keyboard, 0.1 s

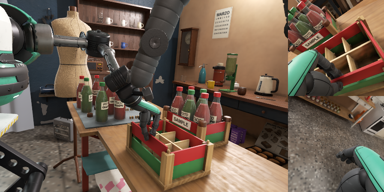R 57 9 120, -1 100 1, 100 1 -4, 96, tips 15 -12 123, 21 106 124, 4 106 125, -13 107 122, -28 104 102. L 32 253 570, 4 100 3, -77 5 -64, 1, tips 14 -37 125, 25 -52 126, 6 -55 125, -10 -43 56, -22 -42 51. Base. Camera 368, 1 21 98, 100 -6 0

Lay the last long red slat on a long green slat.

L> a1 f3 w1 x1 thumb 1 4 1 middle 0 -1 0
